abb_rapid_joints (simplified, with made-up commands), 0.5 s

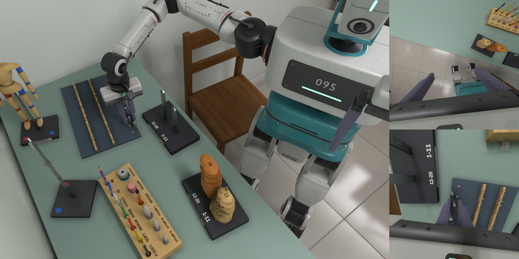R joints 68 103 -85 102 -89 73 -58, 286 -575 37, -1 0 -100, 84 -55 0, 21. L joints 152 29 -111 93 143 -100 59, 349 128 418, 0 0 -100, 0 -100 0, 128. Torso joints 358. Base. Camera 761 -12 884, -52 -31 -80, -51 86 0
T_ROB_R: MoveAbsJ [68.3,103.5,-85.4,102.2,-88.8,73.1,-57.9], v10, fine, tool0;
T_ROB_R: g_MoveTo 21.3;
T_ROB_L: MoveAbsJ [151.9,28.6,-111.3,93.3,143.1,-100.2,59.0], v10, fine, tool0;
T_ROB_L: g_MoveTo 128.0;
Set_torso [358.1];
Set_base [0.0,0.0,0.0];

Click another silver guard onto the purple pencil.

T_ROB_R: MoveAbsJ [67.5,102.9,-86.4,101.6,-89.1,71.4,-58.0], v20, fine, tool0;
T_ROB_R: g_MoveTo 0.3;
